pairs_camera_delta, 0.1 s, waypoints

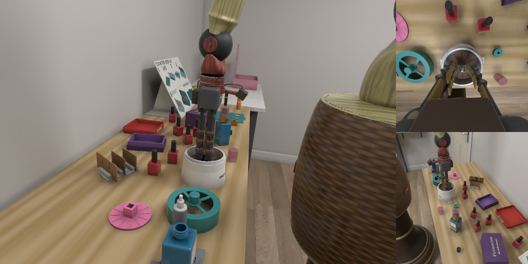R 22 47 715, -8 93 35, 20 -33 92, 40. Base. Camera 382, 7 -94 -34

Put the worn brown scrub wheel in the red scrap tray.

position x=-1 y=+9 z=+4 rotation rx=+0.2 ry=-0.7 rz=+0.2 | base forward=+0 left=+0 turn_left=+0.0
